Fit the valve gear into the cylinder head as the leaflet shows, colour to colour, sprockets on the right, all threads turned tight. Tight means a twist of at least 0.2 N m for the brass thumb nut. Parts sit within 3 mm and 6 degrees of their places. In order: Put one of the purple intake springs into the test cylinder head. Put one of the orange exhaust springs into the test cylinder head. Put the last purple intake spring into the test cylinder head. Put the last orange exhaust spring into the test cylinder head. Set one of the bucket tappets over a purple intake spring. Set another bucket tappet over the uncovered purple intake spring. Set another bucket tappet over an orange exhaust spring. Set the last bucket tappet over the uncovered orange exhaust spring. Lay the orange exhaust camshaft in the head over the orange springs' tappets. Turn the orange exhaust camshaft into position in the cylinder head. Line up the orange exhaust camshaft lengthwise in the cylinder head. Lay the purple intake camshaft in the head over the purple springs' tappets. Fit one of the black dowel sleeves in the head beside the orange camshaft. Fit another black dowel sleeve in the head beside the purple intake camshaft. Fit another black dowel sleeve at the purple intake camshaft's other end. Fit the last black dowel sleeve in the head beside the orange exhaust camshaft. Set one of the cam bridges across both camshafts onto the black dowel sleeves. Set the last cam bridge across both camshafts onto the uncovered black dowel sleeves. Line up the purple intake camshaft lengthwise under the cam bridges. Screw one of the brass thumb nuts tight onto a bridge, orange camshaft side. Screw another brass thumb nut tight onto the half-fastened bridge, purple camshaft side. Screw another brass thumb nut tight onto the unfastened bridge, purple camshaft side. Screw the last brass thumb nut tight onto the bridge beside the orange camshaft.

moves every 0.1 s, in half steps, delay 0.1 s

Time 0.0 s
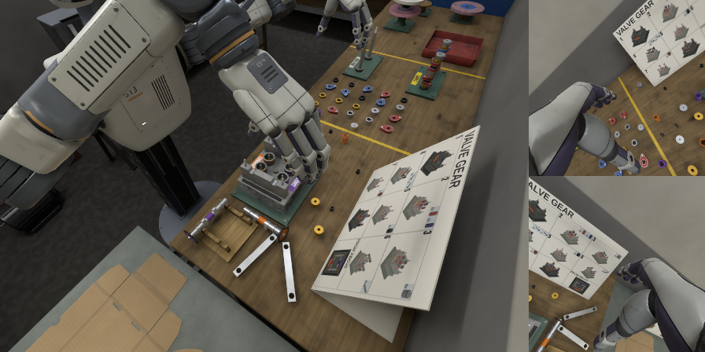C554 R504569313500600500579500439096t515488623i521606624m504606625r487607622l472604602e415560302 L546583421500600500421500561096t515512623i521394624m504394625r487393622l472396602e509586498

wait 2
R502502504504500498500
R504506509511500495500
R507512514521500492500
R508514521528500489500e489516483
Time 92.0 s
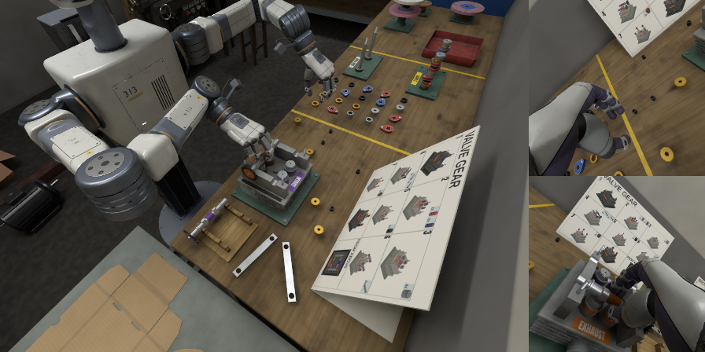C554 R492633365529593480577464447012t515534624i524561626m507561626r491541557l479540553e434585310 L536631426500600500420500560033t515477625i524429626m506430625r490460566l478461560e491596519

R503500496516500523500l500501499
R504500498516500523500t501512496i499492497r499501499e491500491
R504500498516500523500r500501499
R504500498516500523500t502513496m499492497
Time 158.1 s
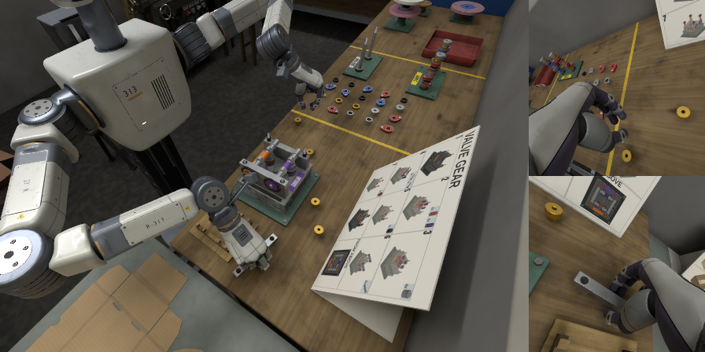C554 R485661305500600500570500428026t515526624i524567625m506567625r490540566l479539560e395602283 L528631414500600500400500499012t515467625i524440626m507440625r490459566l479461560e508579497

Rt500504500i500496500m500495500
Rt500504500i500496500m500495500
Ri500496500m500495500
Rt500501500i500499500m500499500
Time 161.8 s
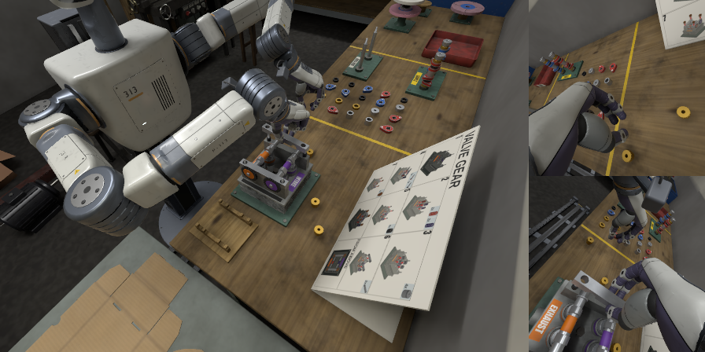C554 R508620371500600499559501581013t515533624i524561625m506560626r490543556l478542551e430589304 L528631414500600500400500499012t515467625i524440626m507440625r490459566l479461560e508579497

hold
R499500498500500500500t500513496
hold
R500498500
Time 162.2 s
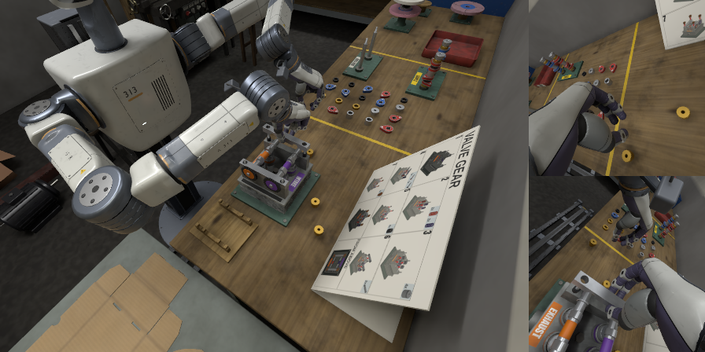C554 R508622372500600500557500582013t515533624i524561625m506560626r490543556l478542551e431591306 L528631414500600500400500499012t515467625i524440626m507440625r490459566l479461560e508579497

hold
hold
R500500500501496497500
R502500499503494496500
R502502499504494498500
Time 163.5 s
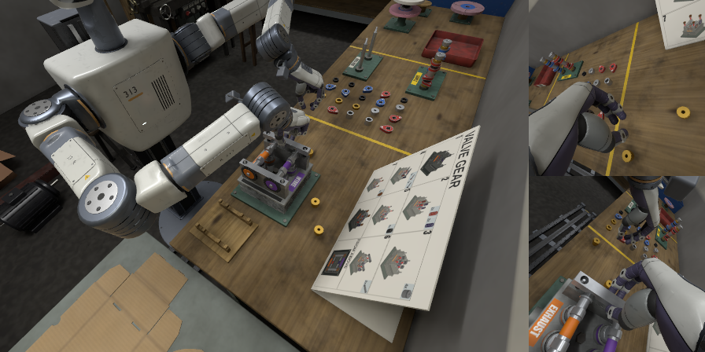C554 R508627372501600501554498584013t515533624i524561625m506561626r490543556l478542551e431596305 L528631414500600500400500499012t515467625i524440626m507440625r490459566l479461560e508579497

R501516502
R500510500
hold
hold
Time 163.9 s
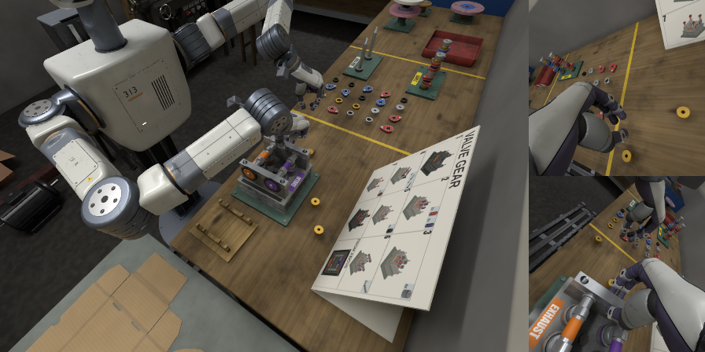C554 R509630372501600501554498584013t515532624i524561625m506560626r490543556l478542551e431597305 L528631414500600500400500499012t515467625i524440626m507440625r490459566l479461560e508579497

hold
Rt500506498i499497499m500496498 L528500502500494500500
R500498500t501500500i500499500m500499500 L559500502500488500500
R501488497500506500500t500498500i500502500m500502500 L589500504500484500500
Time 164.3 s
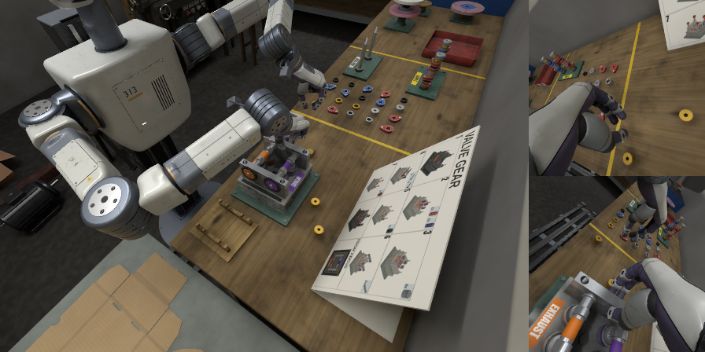C554 R509630372502600501554498584014t515532624i523561625m506560625r490543556l478542551e431597305 L532631414500600500400500497012t515467625i524440626m507440625r490459566l479461560e508579497

R500476496500514500500t500497500i500505500m500505500 L599500503500482500500
R498476492500526500500t500495500i500507500m500508500r500499502l500499501 L589500505500482500500
R499484489500534500500t500496500i500505500m500506500r500496503l500498504 L566498503499486498500e507490483
R498492487498536501500i500502500m500503500r500499505l500499503 L537498502499492498500
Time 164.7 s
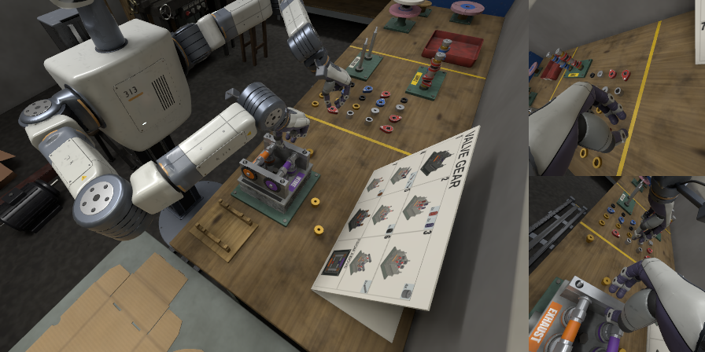C554 R509627371502600501564498577025t515527624i524567625m506567626r490542557l478541552e430595304 L550631415499600500401499485012t515467625i524440626m507440625r490459566l479461560e510579494

R498492487498538501500r500499503l501499505e486466489
R498492487499538503500r500501505 L502500499
R500490487500538500500l501499504
R500492487500538500500r500501503l500500502
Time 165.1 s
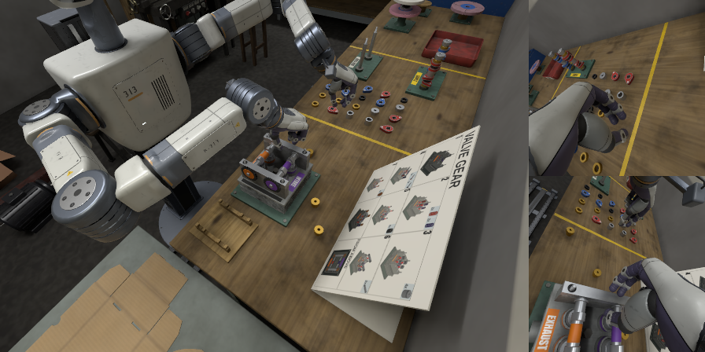C554 R508625369501600500580499560027t515526624i524568625m506568626r490541561l479539557e427589301 L553631415500600500402500482012t515467625i524440626m507440625r490459566l479461560e511578493

R499494485499538503500r500500502l500500502
R499496485499538503500
R498498487498540501500
R498498487498538501500r500499501e497472504
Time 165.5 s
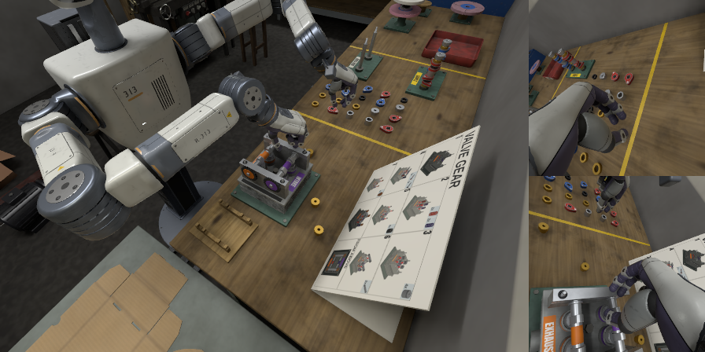C554 R508624365500600500595500533027t515526624i524568625m506568626r490541565l478539560e425584301 L553631415500600500402500482012t515467625i524440626m507440625r490459566l479461560e511578493

R500498487501538502500
R499500485501538502500
R499500485501538502500
R499500485499538503500
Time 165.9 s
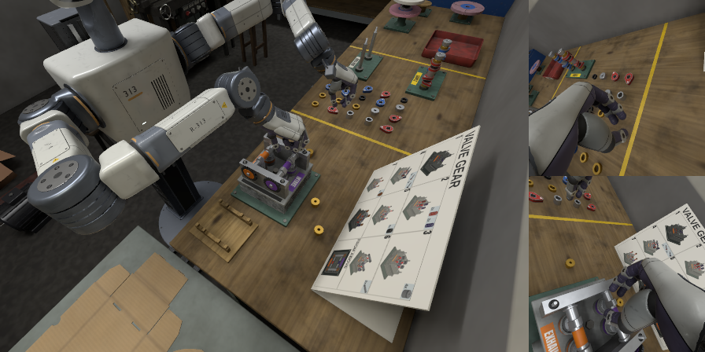C554 R508624362499600500600501506027t515526624i524568625m506568626r490540566l478539560e425580301 L553631415500600500402500482012t515467625i524440626m507440625r490459566l479461560e511578493

R499500485499538503500
R499500485498538501500
R499500485500538500500e506482513
R499500485501538502500e507482514
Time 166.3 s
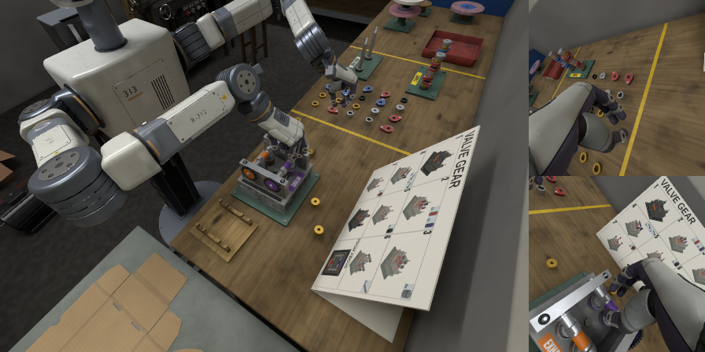C554 R508624359498600500598502478027t515526624i524568625m506568626r490540566l478539560e426577303 L553631415500600500402500482012t515467625i524440626m507440625r490459566l479461560e511578493

R498500483501538502500e510484515
R499500485501538502500
R499502485499536503500
R499514489499528503500
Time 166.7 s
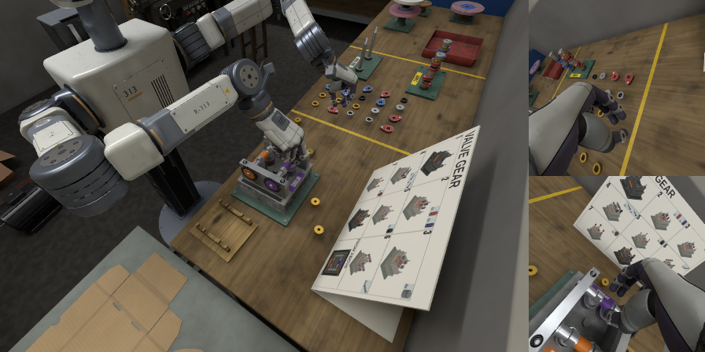C554 R507624356497600502588504453027t515526624i524568625m506568626r490540566l479539560e428574306 L553631415500600500402500482012t515467625i524440626m507440625r490459566l479461560e511578493

R501524493500518500500
R501520497
R499508498500502500500 L500500500
hold
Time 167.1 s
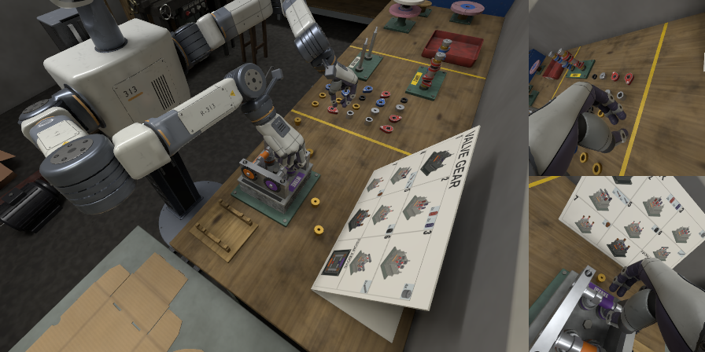C554 R508627355497600502582504443027t515526624i524568625m506568626r490540566l479539560e430575308 L553631415500600500402500482012t515467625i524440626m507440625r490459566l479461560e511578493

hold
hold
R501512502
R501524502
R499530503
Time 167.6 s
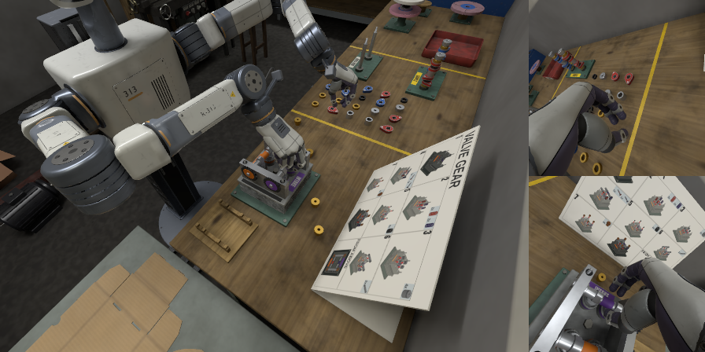C554 R507628355497600502582504443027t515526624i524568625m506568626r490540566l479539560e430575308 L553631415500600500402500482012t515467625i524440626m507440625r490459566l479461560e511578493

R500528500
R500516500
R500506500
hold
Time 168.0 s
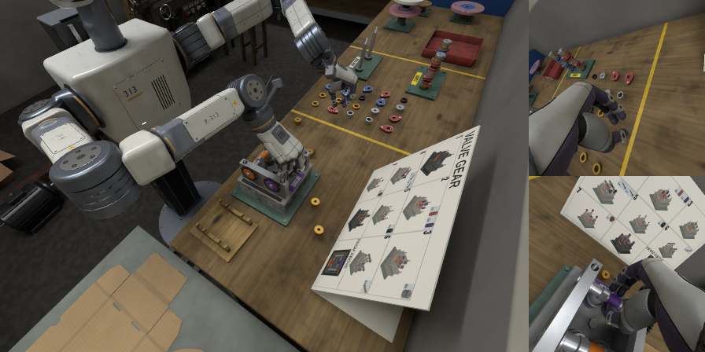C554 R507633355497600502582504443027t515526624i524568625m506568626r490540566l478539560e431578307 L553631415500600500402500482012t515467625i524440626m507440625r490459566l479461560e511578493

Rt500504500i500496500m500494499
hold
Rt500504500i500496500m500495500
Rt500504500i500496500m500496500
Ri500496500m500496500
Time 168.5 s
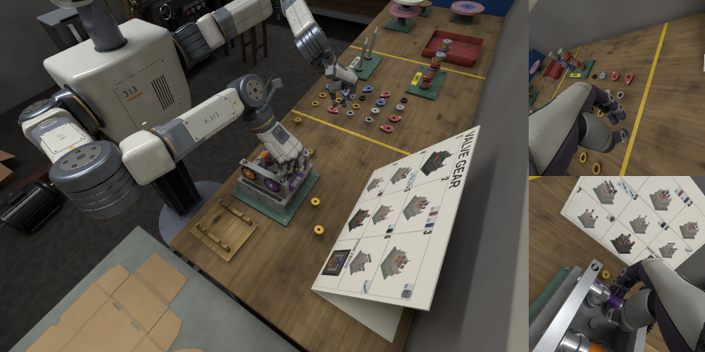C554 R507633355497600502582504443018t515530624i524563625m506563625r490540566l478539560e431578307 L553631415500600500402500482012t515467625i524440626m507440625r490459566l479461560e511578493

Rt500503500i500496500m501500500
Rt500504500i500501500
Rt500502499i500499499m500498499
Rt500506498i499496499m499495498r500500498l500500498
Rt500507498i499494499m499494498r500500497l501500497
R500500500499500498500
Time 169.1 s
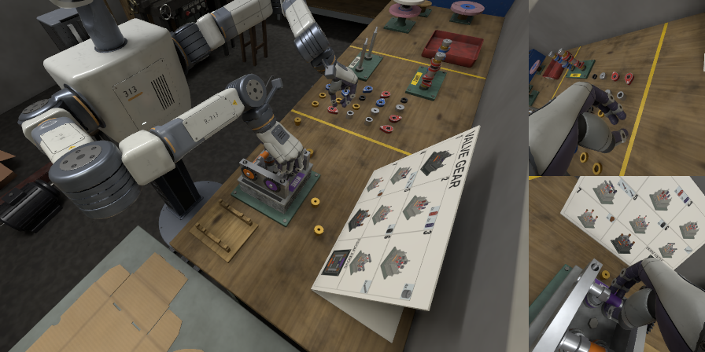C554 R507633355497600502582504443014t515533624i524562625m506562625r490540565l478539559e431578307 L553631415500600500402500482012t515467625i524440626m507440625r490459566l479461560e511578493

R498500501496500495500r500500497l501501497
R498500501495500494500t501507498r500500497
R496500502494500492500l500500498
Rr500500497l500500498
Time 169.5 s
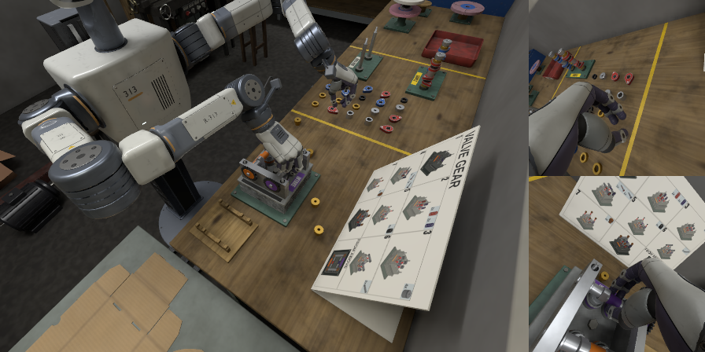C554 R508633355499600500582501443013t515533624i523561626m506561625r490540561l479540556e431578307 L553631415500600500402500482012t515467625i524440626m507440625r490459566l479461560e511578493

R498500501498500496500
Rt500503499i500498499m500498499r500500499
Rt500499500i500499500m500499500r500500502l500500501
Rt500498500i500502500m500502500r500500502
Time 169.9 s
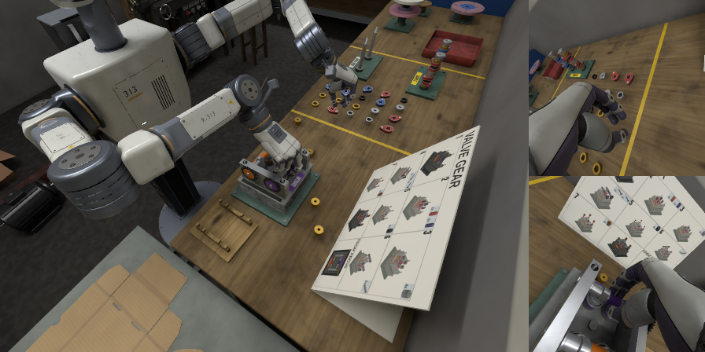C554 R507633355502600498582497443013t515533624i524561626m506561625r490540559l479540554e430578307 L553631415500600500402500482012t515467625i524440626m507440625r490459566l479461560e511578493

Rt500496500i500504500m500504500
Rt500496500i500504500m500504500
Ri500504500m500503500l501500501
Ri500502500r500500502l500500502
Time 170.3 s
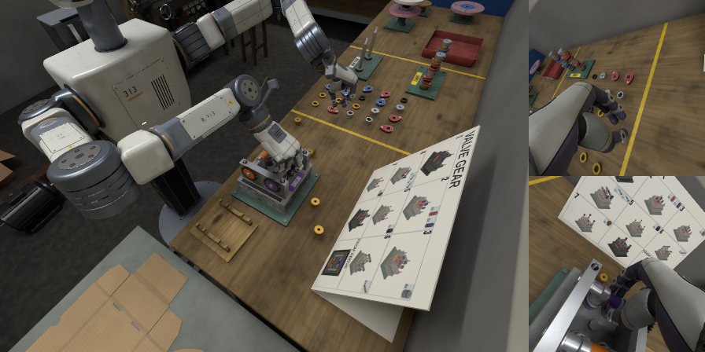C554 R507633355502600498582497443022t515529624i524565626m506566626r491540561l479540555e430578307 L553631415500600500402500482012t515467625i524440626m507440625r490459566l479461560e511578493

Rr500501503
Rr499501503l500500502
Rr500500502l500500502
Rr500500502
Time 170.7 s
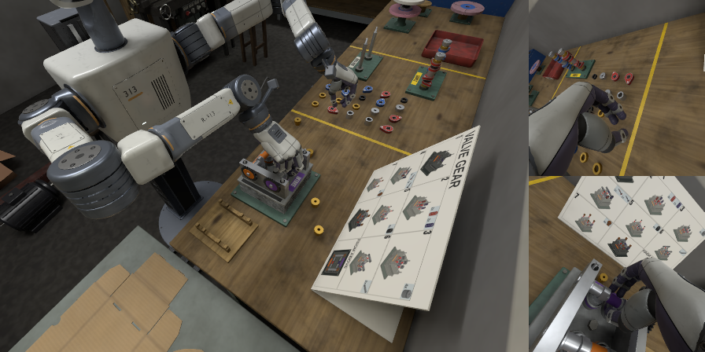C554 R507633355502600498582497443023t515528624i524567626m506566626r490541564l478540558e430578307 L553631415500600500402500482012t515467625i524440626m507440625r490459566l479461560e511578493

hold
Rl500500501
Rr500500501
Rl501499501
hold
R502500499503500505500
R502500499506500508500
R502500499507500510500e502496504
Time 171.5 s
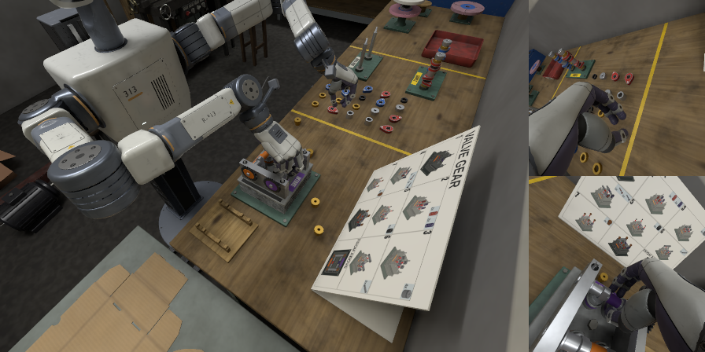C554 R507633355500600500582500443024t515528624i524567626m506566626r490541566l479539560e430578307 L553631415500600500402500482012t515467625i524440626m507440625r490459566l479461560e511578493

R502500499507500510500
R502500499506500508500
R502500499506500508500
hold
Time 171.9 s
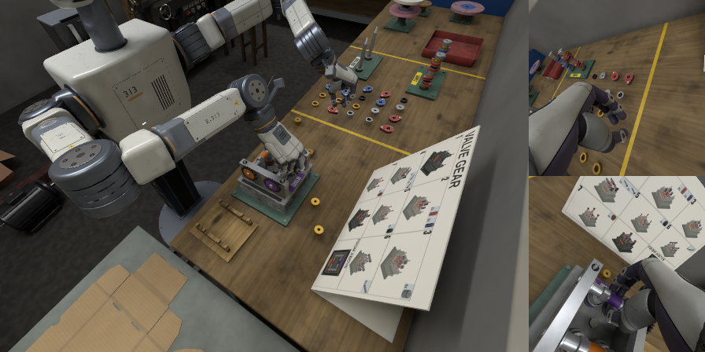C554 R508633355494600504582508443024t515528624i524567626m506566626r490541566l479539560e431578308 L553631415500600500402500482012t515467625i524440626m507440625r490459566l479461560e511578493

hold
hold
Rt500504501i500494500m500494500
hold
Rt500504500i500493500m500494500
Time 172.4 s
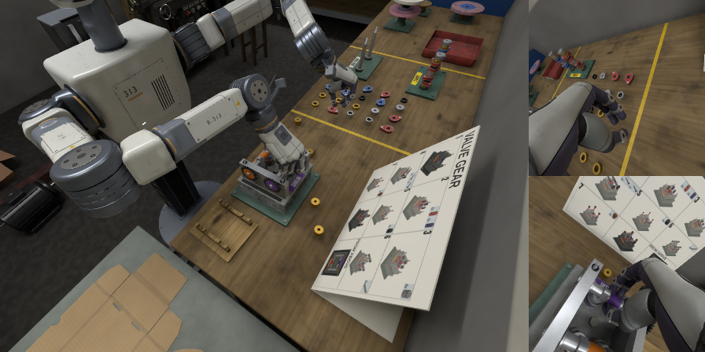C554 R508633355492600505582509444019t515529625i524564626m506563626r490541566l479539560e431578308 L553631415500600500402500482012t515467625i524440626m507440625r490459566l479461560e511578493

Rt500506499i500493499m500499499
Rt500506499i500499499
Rt500503499i499497499m500497499
Rt501507498i499494498m500494498r500500498l500500498
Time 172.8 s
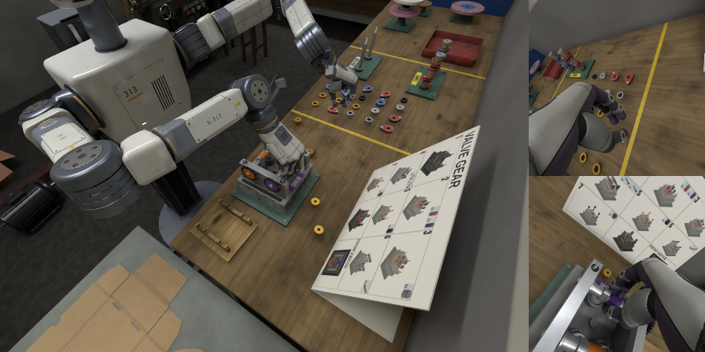C554 R508633355492600505582509443014t515533625i524561626m506562625r490541566l479539560e431578308 L553631415500600500402500482012t515467625i524440626m507440625r490459566l479461560e511578493

Rt501508497i499492498m500493498r500500497
Ri499493498l501500497
Rm500495498r500500497
R498500501499500498500r500500497l501501497
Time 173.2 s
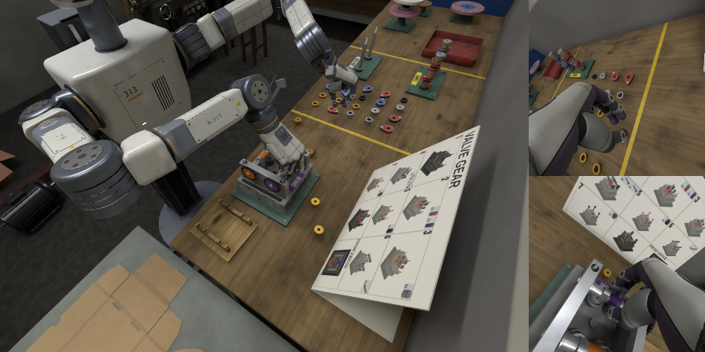C554 R508633355492600505582509443012t515533624i524560626m506560625r490541563l479539557e431578308 L553631415500600500402500482012t515467625i524440626m507440625r490459566l479461560e511578493

R496500502495500494500
R496498502492500488500r499500497l500500498
R496498502491500486500l500500498
R496500502491500486500r500501497l500500498
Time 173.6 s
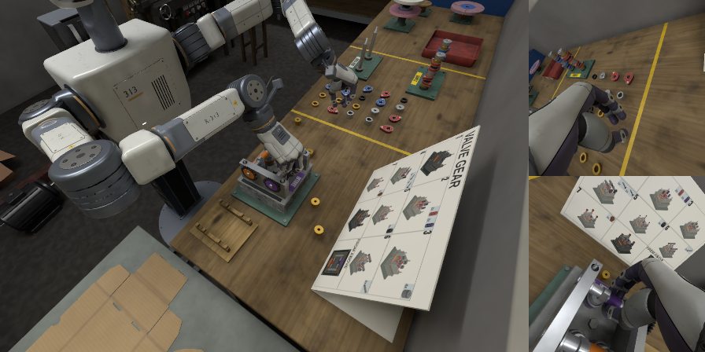C554 R508633355498600502582503443012t515533624i524560626m507561625r490540560l479540554e431578308 L553631415500600500402500482012t515467625i524440626m507440625r490459566l479461560e511578493

R496500502492500488500
R497500504494500492500r500501498l500501498
hold
hold
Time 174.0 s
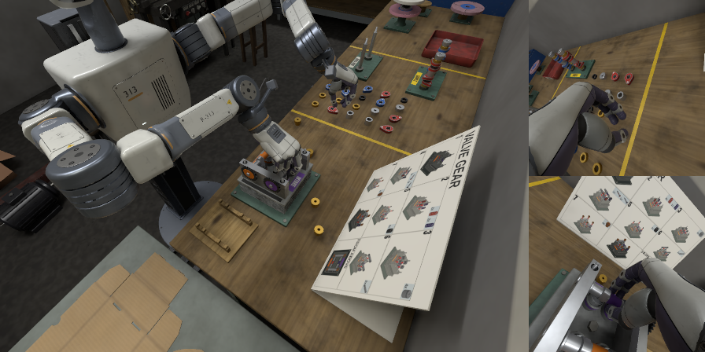C554 R508633355505600497582494443012t515533624i524560626m507561625r490541557l479540552e430577307 L553631415500600500402500482012t515467625i524440626m507440625r490459566l479461560e511578493

Rr500501499l500501499
R498498501
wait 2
R498500501498500496500
R498500501496500495500
hold
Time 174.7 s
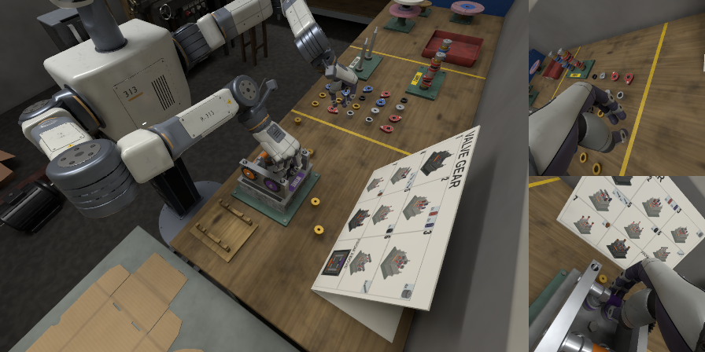C554 R508633355506600496582493443012t515533624i524560626m507561625r490542556l478542551e430577307 L553631415500600500402500482012t515467625i524440626m507440625r490459566l479461560e511578493

R498500501499500498500t501506499i499495499m499496499
Rt500502500i500498500m500499500
Rt500499500i500501500m500501500
Rt500497500i500503500m500503500
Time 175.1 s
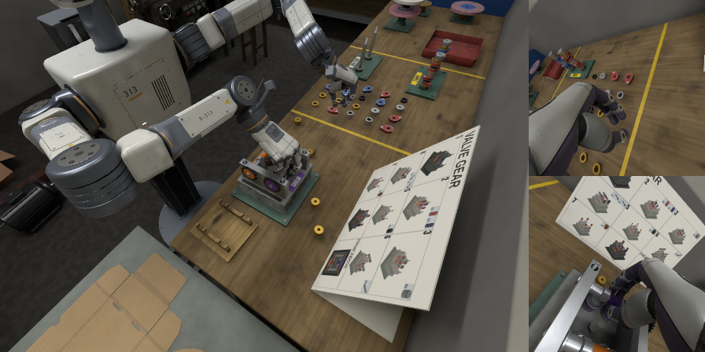C554 R507633355508600495582491443013t515533624i524561626m506561626r490542556l478542551e430577307 L553631415500600500402500482012t515467625i524440626m507440625r490459566l479461560e511578493

Rt500495499i500505499m500505499
Rt500496500
Rt500498500i500504500r500499502l500499501
Ri499502500r500499504l500499503
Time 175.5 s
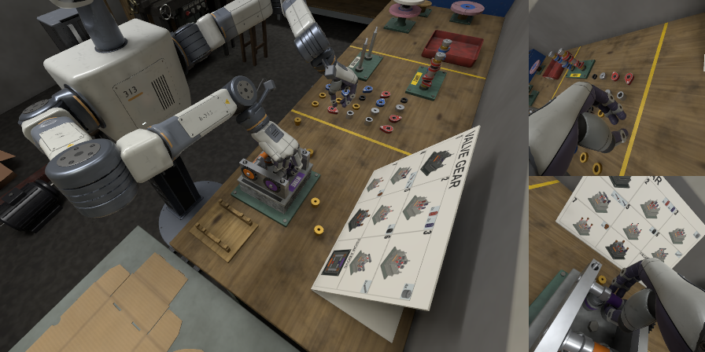C554 R507633355507600495582491443022t515529624i524565625m506566625r490542556l478542551e430577307 L553631415500600500402500482012t515467625i524440626m507440625r490459566l479461560e511578493

Ri499500500l500498506
Rt500499500r500499506l501499505
Rl500500502
Rr500499504l500500502
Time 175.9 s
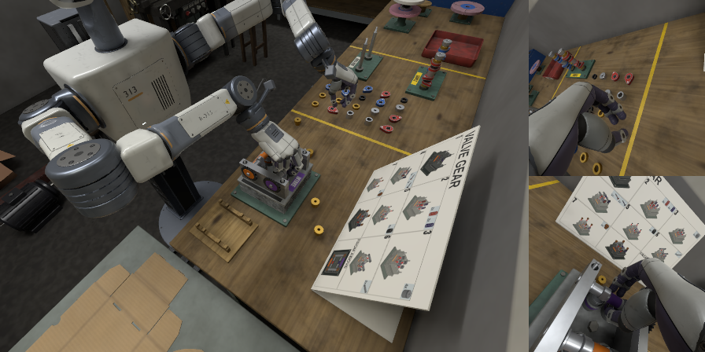C554 R507633355507600495582491443023t515528624i524567626m507567625r490541561l478540556e430577307 L553631415500600500402500482012t515467625i524440626m507440625r490459566l479461560e511578493

hold
Rr500500502
Rl501499502
hold
R497486495 L489500505500494500500t500511500i500488500m500488500
R491464486 L471500514500484500500
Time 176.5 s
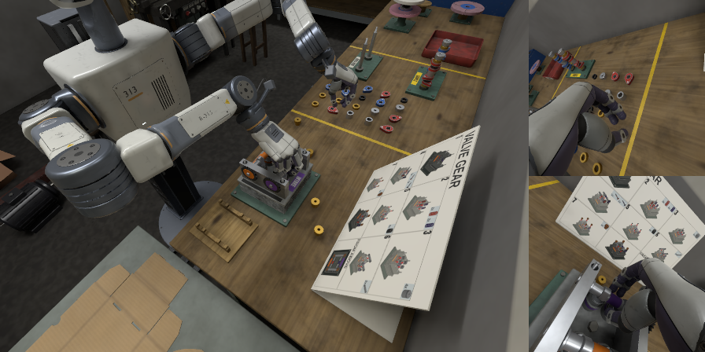C554 R507633355507600495582491443024t515527624i523566626m507567625r491540566l479539559e430577307 L553631415500600500402500482012t515467625i524440626m507440625r490459566l479461560e511578493

R482442471e468466480 L450500525500472500500
R467430451501500502500e448460467 L435498532500464500500
R458432432502500504500 L428502535500460500500
R450446420 L427508533501458502500
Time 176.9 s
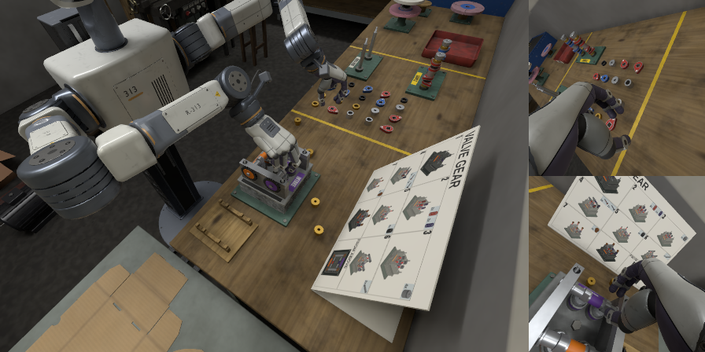C554 R504623349507600495582491443024t515527624i523566626m507567625r491540566l479539559e424571303 L544631419500600499406500466035t515478625i524428626m507428625r490459566l479461560e510578494

R446466413502500504500 L434522530501458502500
R445484409502500504500e411504445 L444542527503458501500e510500484
R444496407502500504500e408510449 L451558524503458501500e513504480
R443500406502500504500e406516453 L455566522501458502500e514510478
